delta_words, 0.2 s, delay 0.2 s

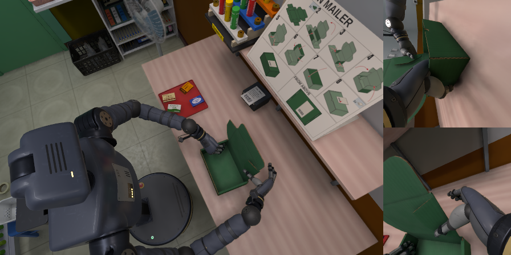R 231 951 199, -18 47 87, 98 0 20, 96, tips 15 -12 123, 21 106 124, 4 106 126, -13 107 122, -28 104 102. L 66 1057 338, 61 76 21, -34 1 94, 4, tips 15 -33 124, 18 -52 124, 5 -52 125, -12 -52 121, -28 -52 109. Base. Camera 1926, -7 91 40, 100 7 0

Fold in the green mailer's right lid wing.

R left 27 down 2 near 35 tipaway 0t502502500i500500500m500500500r500499500l500500500 L down 17 near 1 tipaway 1 tipright 2 close 4t504470487i501512494m500507497r500502499l501501500 B500500500
